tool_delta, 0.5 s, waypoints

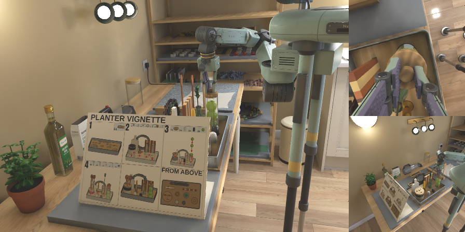R 141 388 1300, 7 99 12, 86 0 -51, 19. Base. Camera 625, -3 37 93, 100 7 0

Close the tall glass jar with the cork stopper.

R499500507500500500490 B500500500
